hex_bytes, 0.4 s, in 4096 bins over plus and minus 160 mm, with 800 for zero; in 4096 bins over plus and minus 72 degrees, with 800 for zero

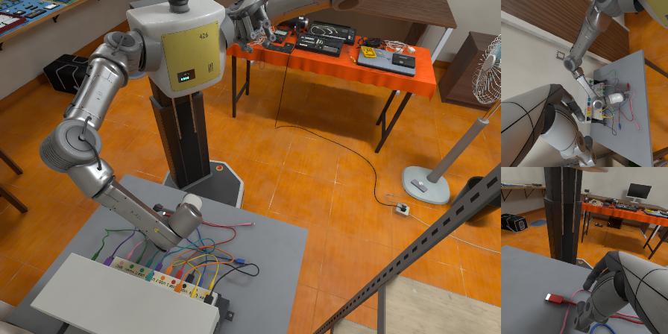R -213 875 527, -42 90 12, 34 3 94, 12, tips 16 31 122, 18 70 124, 6 47 80, -11 44 71. L 37 357 721, 31 86 -40, 87 -8 49, 16, tips 16 -28 122, 17 -74 124, 7 -47 80, -11 -44 71. Base. Camera 923, 3 76 65, 100 -4 0

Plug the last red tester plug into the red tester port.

92D7EBA0681F7FF7BCE23800800800800800800800800800800800800800804801800800800D6F800800800800800800800800800800800800800800800
